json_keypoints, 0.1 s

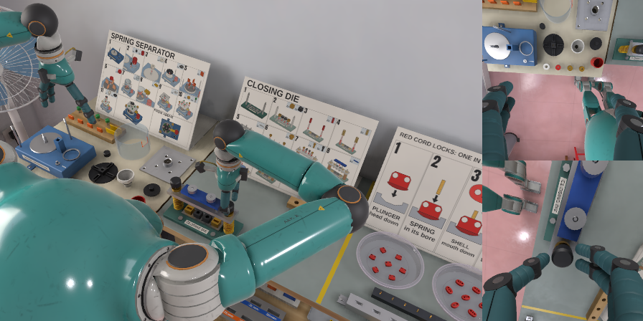R 384 -101 937, 0 0 -100, 95 32 0, 34, tips 0 -26 145, 12 25 147, -12 25 146. L 309 320 1128, 0 0 -100, 0 -100 0, 126, tips 0 75 145, 12 -74 147, -12 -74 147. Base. Camera -233 -458 1794, 63 33 -70, 49 -87 3
{"right": {"points": [384.3, -101.1, 1057.2, 358.9, -109.7, 937.2, 409.8, -92.2, 937.3], "thumb": [0.0, -26.1, 145.2], "index": [11.5, 25.0, 146.7], "middle": [-11.5, 24.7, 146.4]}, "left": {"points": [308.9, 320.6, 1247.6, 309.3, 247.3, 1127.8, 309.2, 393.4, 1127.5], "thumb": [0.0, 75.1, 145.4], "index": [11.5, -74.0, 146.6], "middle": [-11.5, -74.0, 146.6]}, "base": [0.0, 0.0, 0.000]}

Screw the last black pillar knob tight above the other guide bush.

{"right": {"points": [384.5, -101.3, 1057.2, 366.9, -120.5, 937.2, 402.0, -81.7, 937.2], "thumb": [0.0, -24.2, 145.2], "index": [11.5, 23.1, 146.7], "middle": [-11.5, 22.7, 146.4]}, "left": {"points": [308.7, 320.7, 1247.9, 309.2, 247.4, 1128.1, 309.1, 393.5, 1127.8]}, "base": [-0.1, -0.2, 0.000]}
